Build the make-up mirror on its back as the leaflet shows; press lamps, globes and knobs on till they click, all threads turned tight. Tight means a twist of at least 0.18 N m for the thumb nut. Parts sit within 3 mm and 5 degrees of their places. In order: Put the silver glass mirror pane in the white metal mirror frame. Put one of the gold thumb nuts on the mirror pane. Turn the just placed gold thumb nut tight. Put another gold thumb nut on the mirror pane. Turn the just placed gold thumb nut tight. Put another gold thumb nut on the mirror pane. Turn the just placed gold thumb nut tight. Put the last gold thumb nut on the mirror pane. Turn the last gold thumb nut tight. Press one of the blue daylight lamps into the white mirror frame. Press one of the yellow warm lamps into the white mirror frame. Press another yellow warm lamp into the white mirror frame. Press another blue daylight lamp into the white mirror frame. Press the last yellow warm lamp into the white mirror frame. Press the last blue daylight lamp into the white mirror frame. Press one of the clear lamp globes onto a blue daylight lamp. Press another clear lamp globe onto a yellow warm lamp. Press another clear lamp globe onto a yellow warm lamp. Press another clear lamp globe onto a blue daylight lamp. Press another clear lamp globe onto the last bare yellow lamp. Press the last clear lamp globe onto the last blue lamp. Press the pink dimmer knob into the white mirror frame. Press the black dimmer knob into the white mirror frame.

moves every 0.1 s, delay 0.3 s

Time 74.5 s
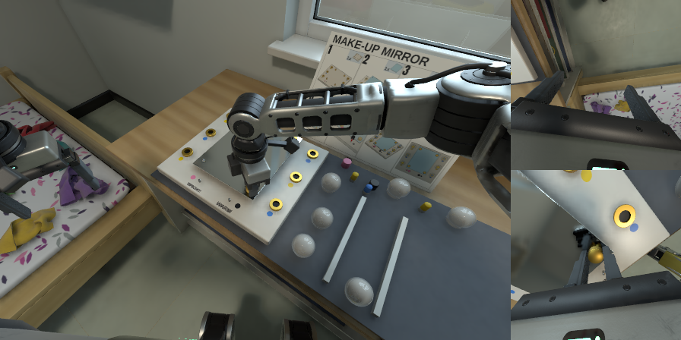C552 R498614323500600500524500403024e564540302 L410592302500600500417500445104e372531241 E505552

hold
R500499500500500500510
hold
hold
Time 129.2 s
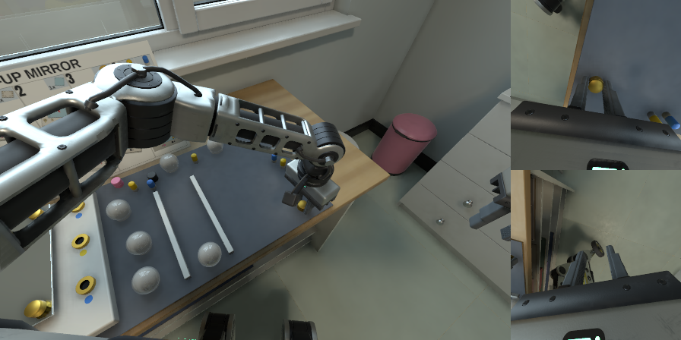C552 R602592288500600500589500455036e631530222 L530625317500600500440500580024e464543308 E505552

L497485501500493500500
L492471502500485500500
L480463505500477500500
L467464506500472500500
L456471507500470501500
L451479507499470501500
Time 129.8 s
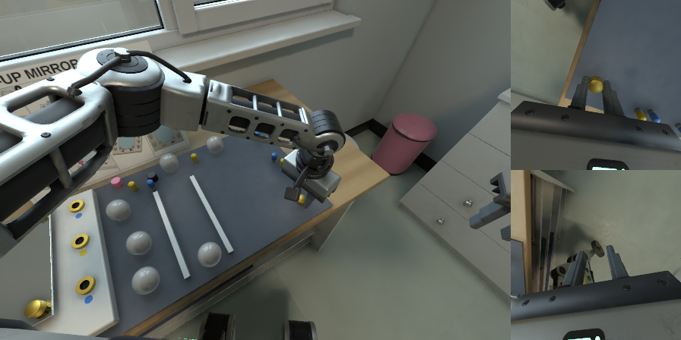C552 R602592288500600500589500455036e631530222 L526615318500600500425500566024e458537310 E505552

L448488506499470500500
L445495505500470500500
L444499503500469501500
L445500501499469501500e452494486
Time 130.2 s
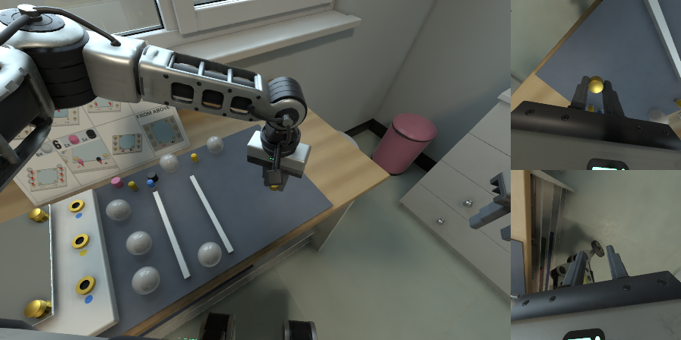C552 R602592288500600500589500455036e631530222 L509605321500600500405500532024e443531311 E505552

L446500499500470501500e454494483
L445500497500470500500e453495478
L445500495500470500500
L446501492499470501500
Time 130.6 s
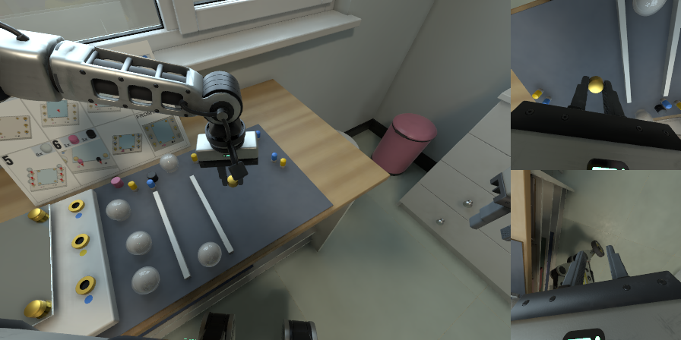C552 R602592288500600500589500455036e631530222 L482605321500600500402500481024e415527305 E505552

L447500489499470501500
L446500487500470501500
L447500484500470500500
L449500482500470500500
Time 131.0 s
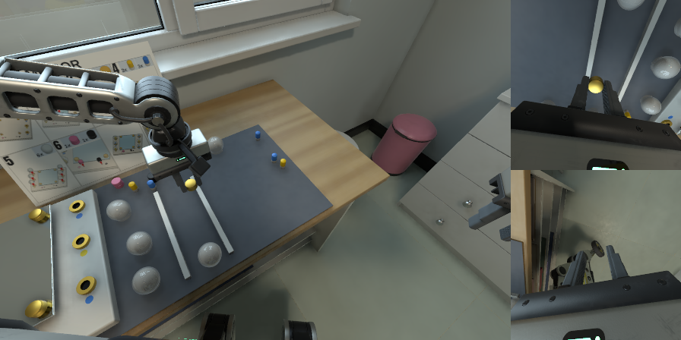C552 R602592288500600500589500455036e631530222 L462605319500600500417500445024e400527296 E505552

L450500479500470501500
L451500476499470501500
L452500473499470500500
L453500471500470500500
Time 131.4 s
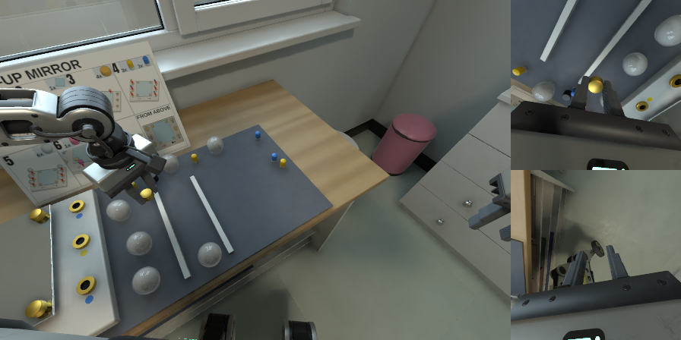C552 R602592288500600500589500455036e631530222 L439605311500600501450501414024e383528276 E505552

L455500469500469501500
L456500467500469501500e496509434
L458500465500470500500
L460500463500470500500
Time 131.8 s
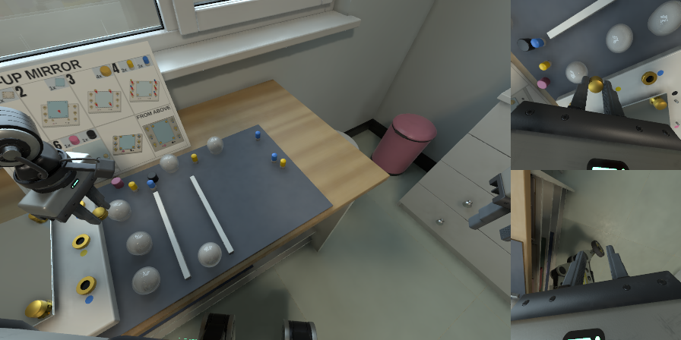C552 R602592288500600500589500455036e631530222 L416605298500600500499500400024e372530244 E505552

L462500460499470500500
L464500459499470500500e519505441
L465500458499470500500e523503444
L466500457500470501500e527500449
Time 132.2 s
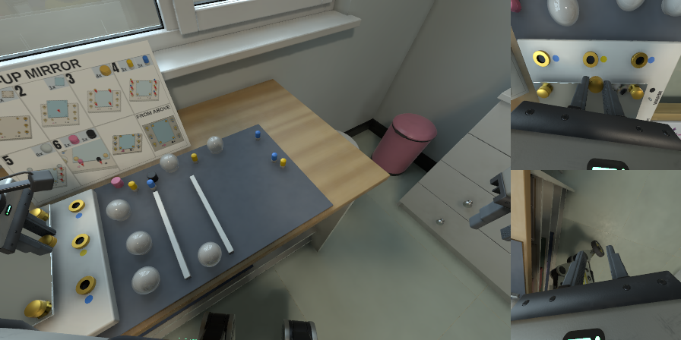C552 R602592288500600500589500455036e631530222 L400605284500600501538501407024e373533222 E505552

L468500455500470501500e530498454
L470501454500470500500e531497460
L472504454499470500500e527483466
L474505455499471500500e522471476
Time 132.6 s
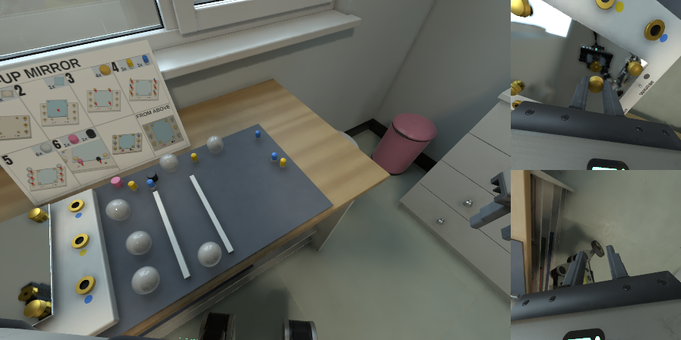C552 R602592288500600500589500455036e631530222 L384605263500600501578500438024e386534192 E505552

L478507461500474500500e515469487
L483510470500480500500e507471496
L491507483500489501500e502481501
L497502494500496501500
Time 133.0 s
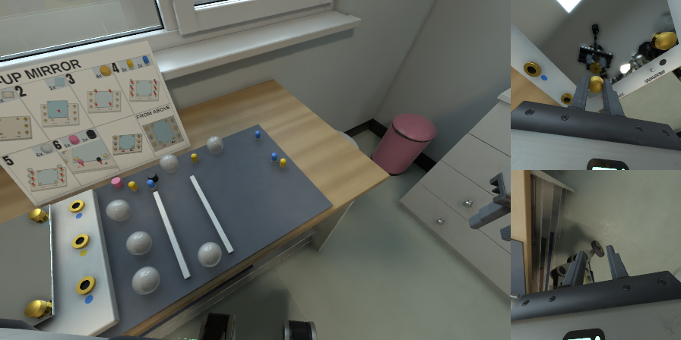C552 R602592288500600500589500455036e631530222 L374606246500600500596500472024e395528183 E505552

hold
hold
L501507501e494495507
L501514502e489492512
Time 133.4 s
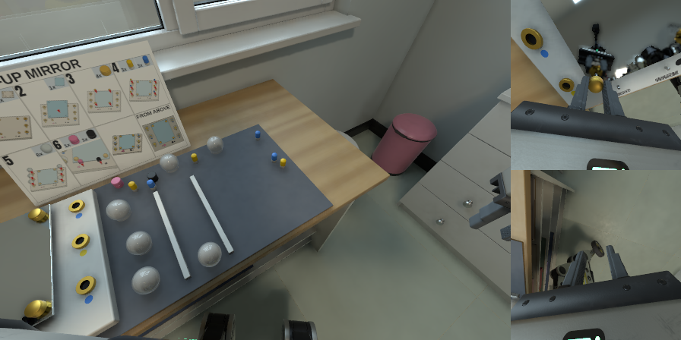C552 R602592288500600500589500455036e631530222 L371609239500600500599500486024e397519181 E505552

L500514502e490496511
L500510500e494497507
L500505500500500500500e496497505
hold
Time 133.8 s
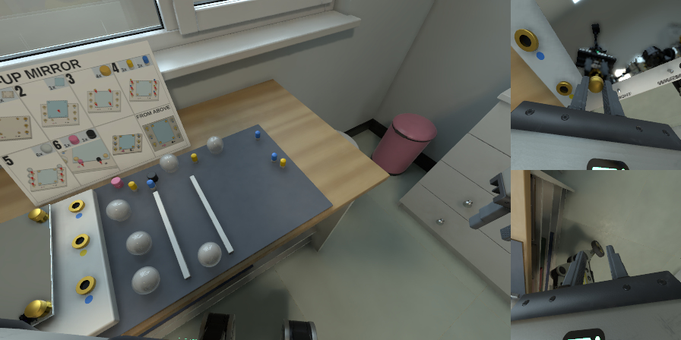C552 R602592288500600500589500455036e631530222 L371613240500600500599500486024e395518184 E505552

hold
hold
L500503501500523500500e490478518
L500504501500547500500e484464532
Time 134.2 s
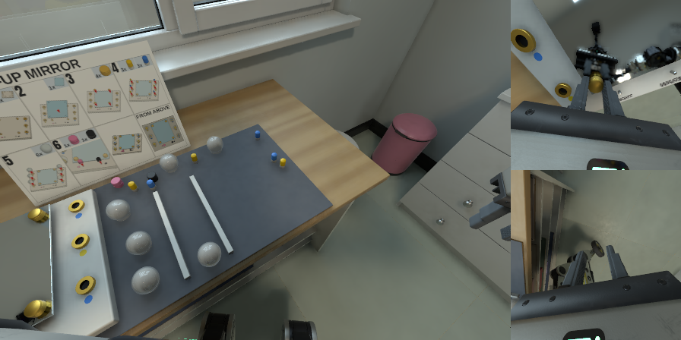C552 R602592288500600500589500455036e631530222 L371613240500600500599500486024e393516186 E505552

L500504501500557500500
L500503501500558499500
L500503501500558499500
L499503501500559500500e498500503
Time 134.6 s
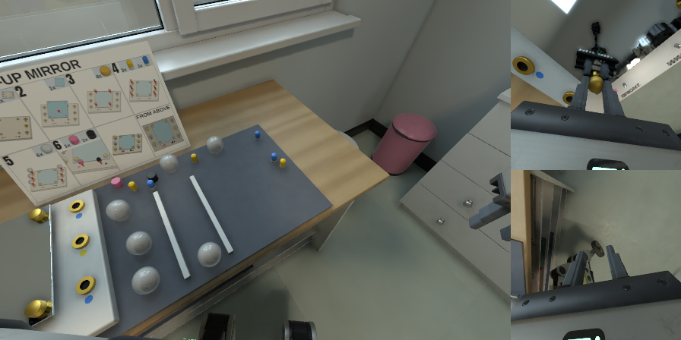C552 R602592288500600500589500455036e631530222 L371614240500600500584500446024e390508192 E505552

L499503501500559500500
L499503501501558500500
L499503501501558500500e499499502
L499503502500558500500
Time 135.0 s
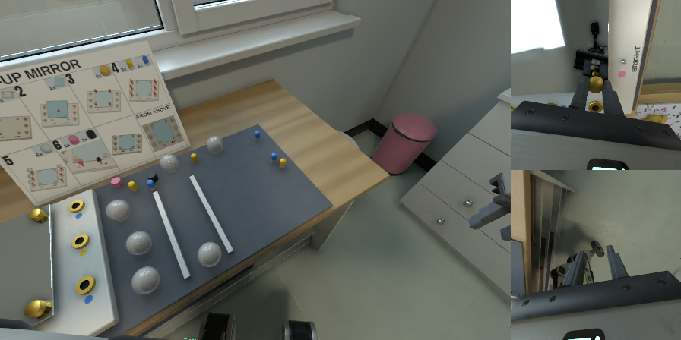C552 R602592288500600500589500455036e631530222 L371614240500600500514500401024e388505195 E505552

L499503502500559500500e498502502
L499503502500559500500
L499503502501558499500e498501502
L500503502501558499500
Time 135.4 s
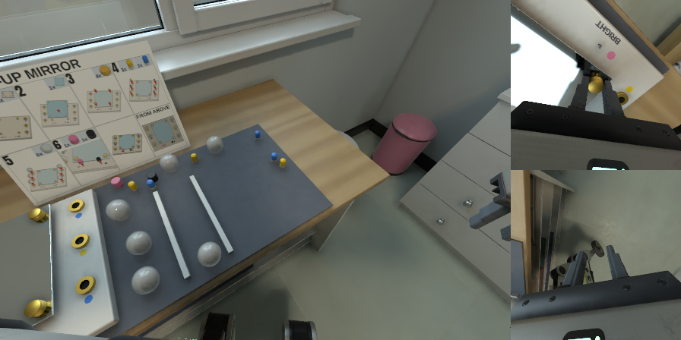C552 R602592288500600500589500455036e631530222 L371614239500600499427499432024e388504197 E505552

L500503502501558500500e498501503
L500503502500559500500e498503502
L500503502500559500500
L500503502501558500500e499501501
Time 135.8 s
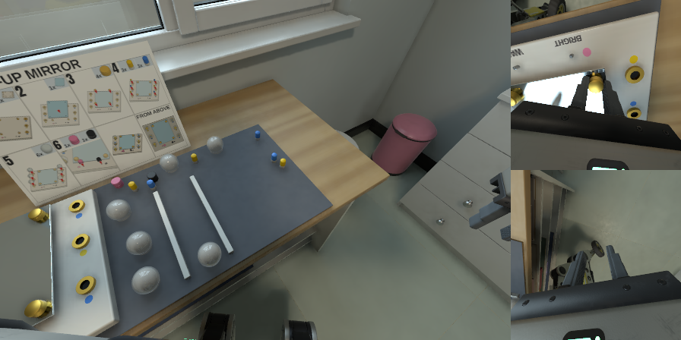C552 R602592288500600500589500455036e631530222 L371614239500600500400500509024e388503197 E505552

L500503502501558499500
L501503502500558499500e498502502
L501503502500559500500
L501503502500559499500e498501501
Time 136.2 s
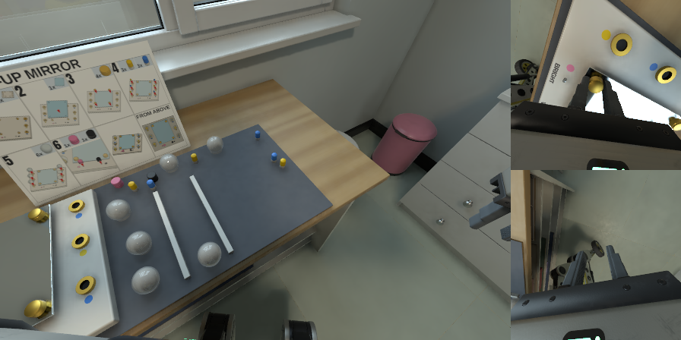C552 R602592288500600500589500455036e631530222 L371614239500600500442500581024e388503198 E505552

L501502502500558499500
L501502501500558499500
L501502501500559499500e499501501
L501502501500555499500
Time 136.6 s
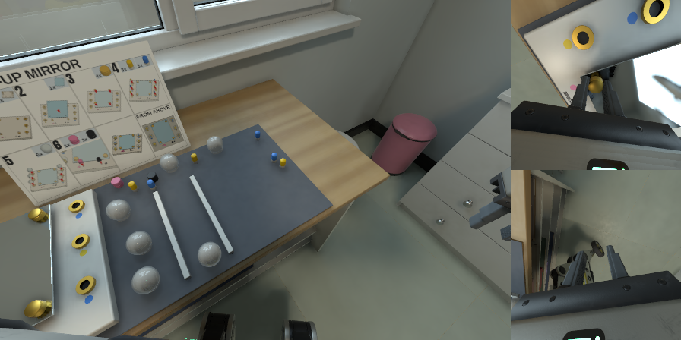C552 R602592288500600500589500455036e631530222 L371614240500600500513500599024e388503198 E505552

L501502501500534500500
L501502501500513500500
hold
hold
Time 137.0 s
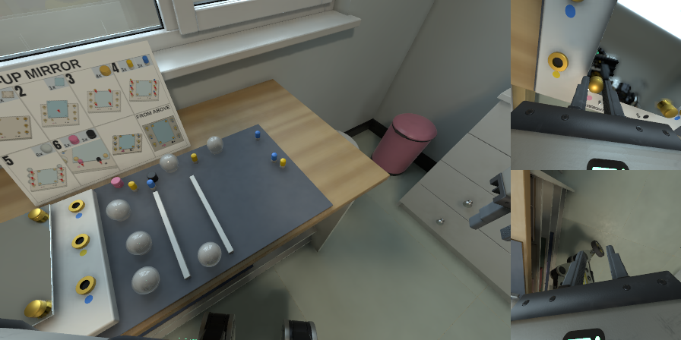C552 R602592288500600500589500455036e631530222 L371614240500600500581501559024e387502199 E505552

L500502501500501499510
L500501501500497499500
L500501501500476500500e500503498
L501500500500454500500
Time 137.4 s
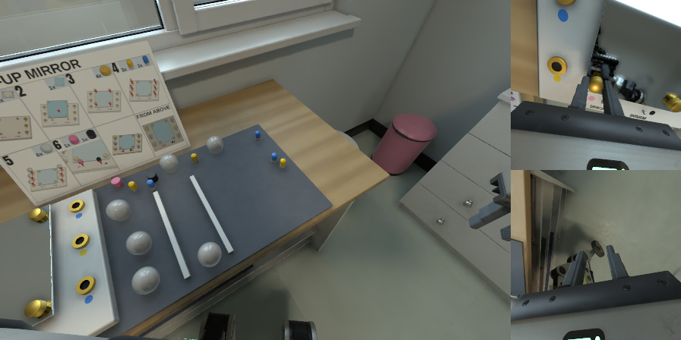C552 R602592288500600500589500455036e631530222 L371614240500600500582501557024e387502199 E505552

L501500500500444500500e501501498
L500500500500442500500
L500500500500441501500e501501498
L500500500500441501500
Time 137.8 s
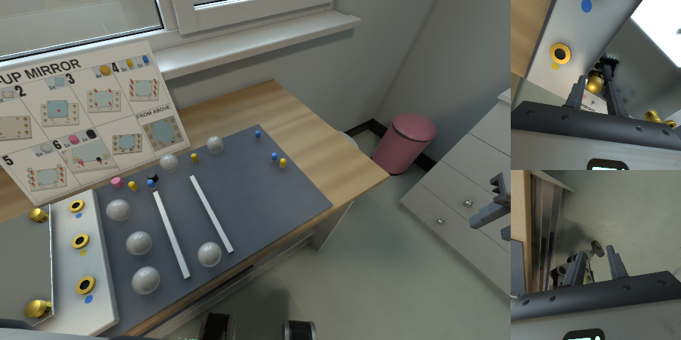C552 R602592288500600500589500455036e631530222 L371614240500600500540500592034e387503198 E505552

L500500500500442500500
L500500500500442500500e500501498
L500500500500442500500
L500500500500442500500e501502497
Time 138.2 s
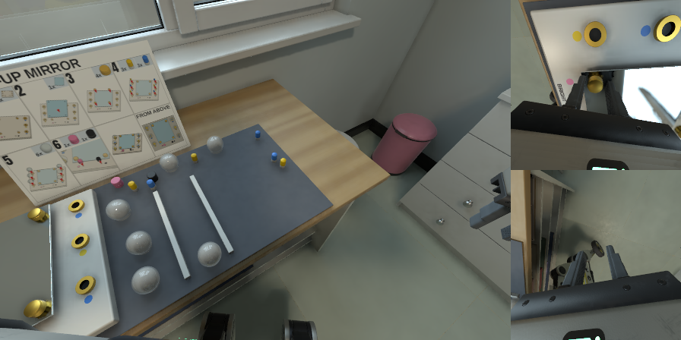C552 R602591288500600500589500455036e631530222 L371614240500600500465500594034e388503198 E505552

L500500500500441500500
L500500500500441501500e501501498
L500500500500442500500
L500500500500442500500e500502499
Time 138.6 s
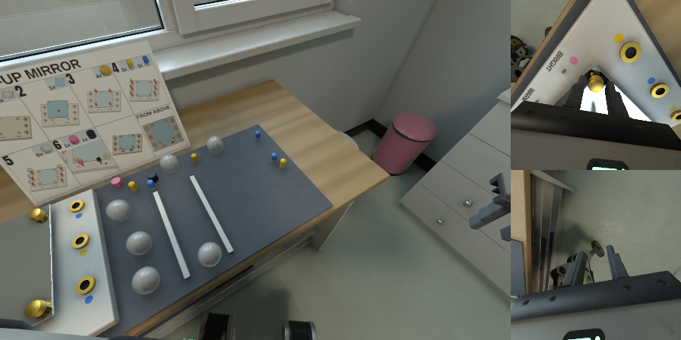C552 R602592288500600500589500455036e631530222 L371614240500600500406500535034e388503198 E505552

L500500500499442500500
L500500500500442500500e501500498
L500500500500441500500
L500500499500441500500e501502497
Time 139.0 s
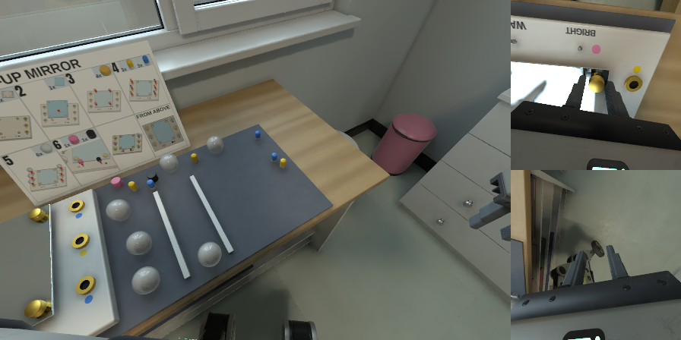C552 R602592288500600500589500455036e631530222 L371614240500600500413500451034e388504197 E505552

L500500500499442500500
L500500500500442500500e501503498
L500501500500442501500
L500500500500441501500e501503497
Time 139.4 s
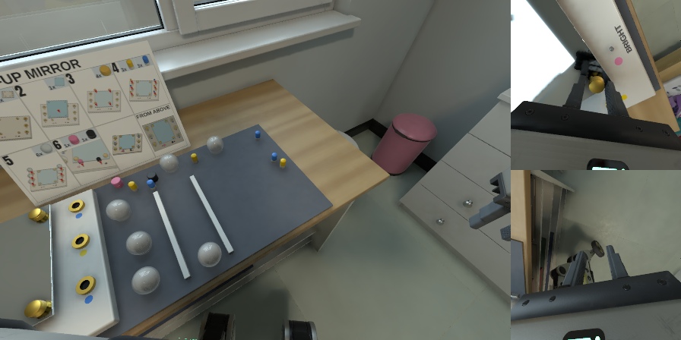C552 R602592288500600500589500455036e631530222 L371614240500600500492500400034e388504197 E505552

L500500501500442500500
L500500500500442500500e501503497
L500500500500442500500
L500500500500445500500
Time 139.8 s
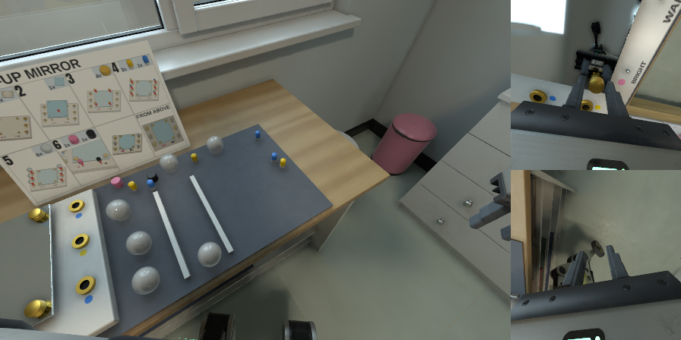C552 R602592288500600500589500455036e631530222 L371614240500600500571501430034e389505195 E505552

L500500500500465499500e500502498
L500500500500487500466
L500500500500498500500
hold
